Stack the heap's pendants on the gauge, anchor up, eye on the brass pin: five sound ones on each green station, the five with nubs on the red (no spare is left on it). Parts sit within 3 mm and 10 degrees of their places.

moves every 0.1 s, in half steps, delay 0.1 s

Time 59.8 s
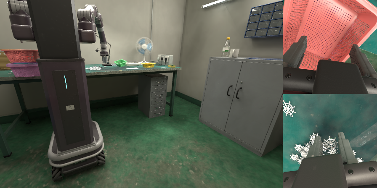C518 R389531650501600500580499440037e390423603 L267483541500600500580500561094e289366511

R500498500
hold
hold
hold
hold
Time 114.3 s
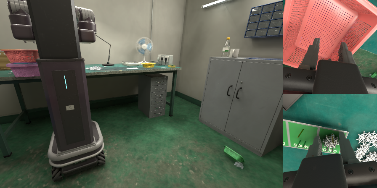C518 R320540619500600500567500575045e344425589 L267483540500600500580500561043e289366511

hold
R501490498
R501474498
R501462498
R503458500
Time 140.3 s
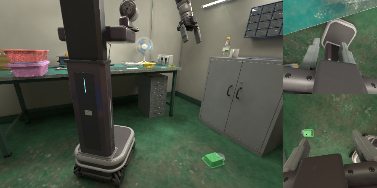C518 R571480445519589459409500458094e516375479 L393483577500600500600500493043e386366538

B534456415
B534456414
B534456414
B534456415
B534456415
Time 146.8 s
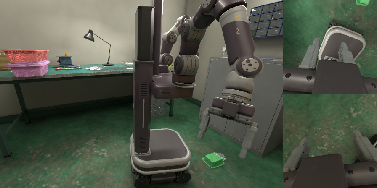C518 R552557326469589467427500569094e563450386 L610559540500600500530500405043e577441530

R500540500e500542500 L499542502e500542500
R500540500e500542500 L499540502e500542500
R499534502e500538503 L499536502e496538499
R499526502e498532506 L500528500e491536498
R500520500e499524504 L500522500e492528497
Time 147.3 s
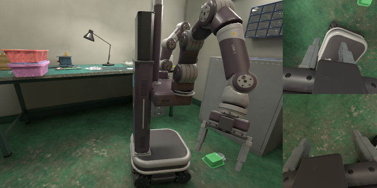C518 R552568326469589467427500569094e563461386 L610570540500600500530500405043e577452530

R500514500e500516500 L500514503e498516499
L500506503e502506501
hold
hold
R500502503 L500502500
R500506503e500506500 L500506500e500506500
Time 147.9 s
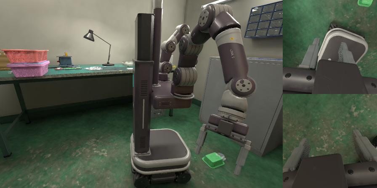C518 R552570326469589467427500569094e563465387 L610572540500600500530500405043e576456529

R500512500e500514500 L499514502e500514500
R500520500e500522500 L499522502e500522500
R499528502e500530500 L500530500e500530500
R499536502e500538500 L500536500e500536500
R500542500e500542497 L500544500e504542501
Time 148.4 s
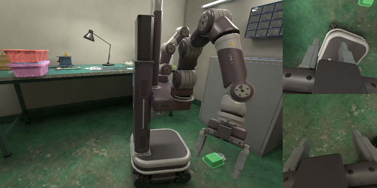C518 R552575326469589467427500569094e563469387 L610577540500600500530500405043e576461529

R500550500e501546496 L499550502e510546503
R499546502e500544497 L499546502e506544502
R499540502e500542500 L499542502e500542500
R500538500e499540502 L500540500e498542499
R500540500e500542500 L500540500e498542499
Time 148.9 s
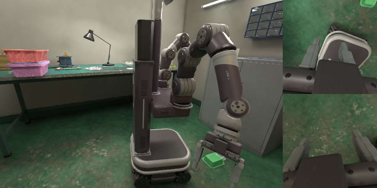C518 R552588326469589467427500569094e563481386 L610590540500600500530500405043e577472530

R499540502e500540500 L500540500e500540500
R499538502e500538500 L499538502e500540500
R500538500e500540500 L499540502e502540501
R500538500e500540500 L500540500e500540500
R500536503e500540503 L500538500e498540499
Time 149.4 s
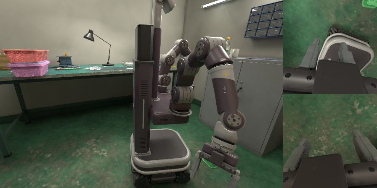C518 R552599326469589467427500569094e563492386 L610601540500600500530500405043e577483530

R499540502e500540500 L500540500e500540500
R500540500e501542498 L499540502e502540501
R500538500e500540500 L499540502e500540500
R500536500e499538502 L500538500e498540499
R499536502e499538502 L500538500e498540499
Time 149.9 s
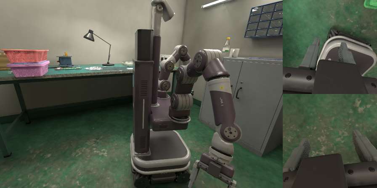C518 R552610326469589467427500569094e563503386 L610612540500600500530500405043e577494530

R499540502e500540500 L502540501e500540500
R500540500e500542500 L500540503e500540500
R500540500e500542500 L499540502e500540500
R500536500e500538500 L500538500e498540499
R500538500e500538500 L500540500e500540500
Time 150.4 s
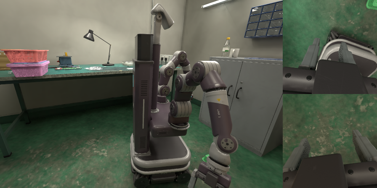C518 R552621326469589467427500569094e563514386 L610623540500600500530500405043e577505530

R499538502e500540500 L500540500e500540500
R500538503e499540502 L499538502e500540500
R500538500e500540500 L499540502e500540500
R500540500e500542500 L500540500e500540500
R500540500e500542500 L500540500e500542500
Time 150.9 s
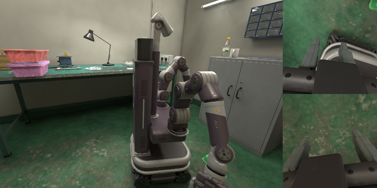C518 R552631326469589467427500569094e563525386 L610633540500600500530500405043e577516530

R500538500e500540500 L500540500e500540500
R500538500e500540500 L500540500e500540500
R499536502e499538502 L500536500e498538499
R499530502e499534504 L499530502e494534498
R500520500e499526504 L499522502e490528497
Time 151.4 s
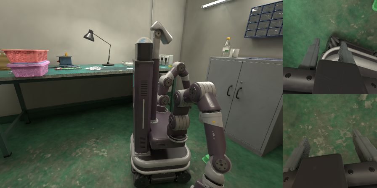C518 R552642326469589467427500569094e563536386 L610644540500600500530500405043e577527530

R500512500e500516503 L500514500e494518498
hold
hold
hold
hold
R516502512503492502500 L510508497500512500540
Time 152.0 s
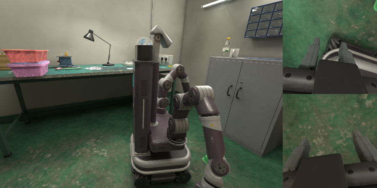C518 R552645326469589467427500569094e563540387 L610647540500600500530500405043e576531529

R535504527509480504500 L524518491500528500540
R563508550517462508500 L546534485500554500540
R588514569524448511500 L567546478498576499515
R601514579526440512500 L575554474498586499500
R604514581527438511500 L576554472498588499500
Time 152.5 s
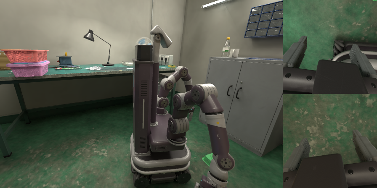C518 R565647336471591469413488547094e569538390 L620654537500600500493500400093e586537529

R604516581527436511500 L576552472498588499500
R604516581527436511500 L576552472498588499500
R603516583527436508500 L576552472500588497500
R603516583525436507500 L576552472500588497500
R599518585524434505500 L576552472498588499500
